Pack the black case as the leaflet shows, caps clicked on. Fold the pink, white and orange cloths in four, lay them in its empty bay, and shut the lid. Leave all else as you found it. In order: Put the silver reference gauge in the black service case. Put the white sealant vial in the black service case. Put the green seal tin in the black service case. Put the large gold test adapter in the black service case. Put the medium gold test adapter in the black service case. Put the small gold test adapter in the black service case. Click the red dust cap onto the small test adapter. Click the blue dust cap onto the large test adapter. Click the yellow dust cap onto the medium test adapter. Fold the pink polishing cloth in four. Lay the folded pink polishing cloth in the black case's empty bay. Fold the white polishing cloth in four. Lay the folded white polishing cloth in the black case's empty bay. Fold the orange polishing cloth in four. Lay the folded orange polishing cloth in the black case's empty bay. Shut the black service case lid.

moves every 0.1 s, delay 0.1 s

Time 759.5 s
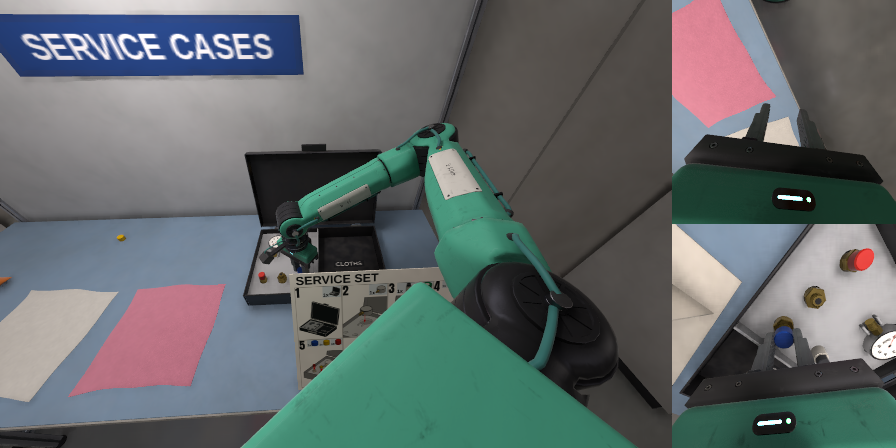C543 R472647352500600500417500555027e555557373 L352616266500600500446501416040e352541174 E460543

R501504500e497500501
R501505500e495500500
R501505500
R501505500
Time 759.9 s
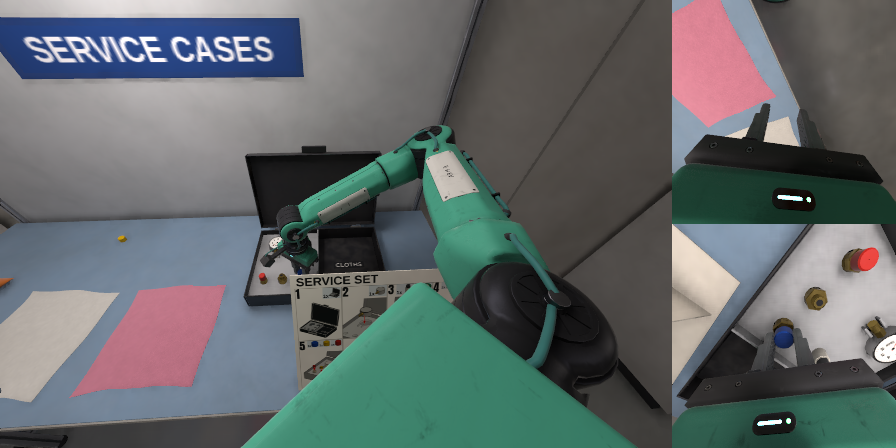C543 R472650352500600500417500555027e555558373 L352617266500600500446501416040e352541174 E460543

R501503499
R501504499
R501506499
R501499500
